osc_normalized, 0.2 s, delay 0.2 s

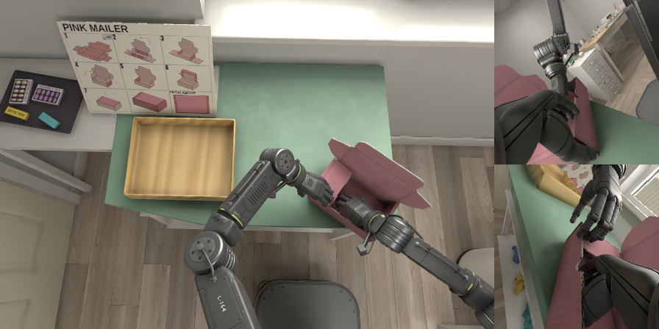R 437 -38 795, 1 1 -100, 84 55 1, 55, tips 12 6 104, 18 73 105, 4 73 105, -11 74 102, -23 74 92. L 472 69 844, -10 -20 -97, 38 90 -23, 55, tips 13 -5 105, 18 -73 105, 3 -73 104, -10 -74 103, -24 -76 91. Base. Camera 282 252 1829, 28 1 -96, 2 -100 0

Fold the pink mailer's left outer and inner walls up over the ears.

[0.000, 0.000, 0.000, 0.000, 0.000, 0.000, -0.38, 0.000, 0.000, 0.000, 0.000, 0.000, 0.000, 0.000, 0.000, 0.000, 0.000, 0.000, 0.000, 0.000, 0.000, 0.000, 0.021, -0.016, 0.022, -0.021, 0.014, -0.075, -0.54, 0.000, 0.000, 0.000, -0.003, 0.011, 0.009, -0.001, -0.011, 0.005, 0.000, 0.000, 0.000, 0.000, 0.000, 0.000, 0.000, 0.000, 0.000]
